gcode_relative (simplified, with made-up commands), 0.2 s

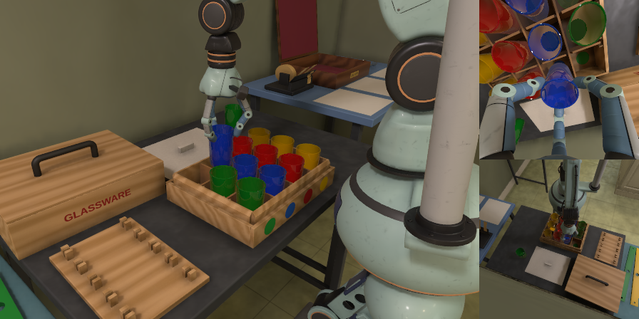R 359 34 152, 0 0 -100, 89 46 0, 51, tips 0 -33 146, 29 17 146, -29 17 146. Base. Camera -26 707 482, 40 -79 -46, -89 -46 3

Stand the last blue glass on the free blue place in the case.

G91 G1 X0.0 Y0.0 Z-22.9 A0.0 B0.0 C0.0 S36.6
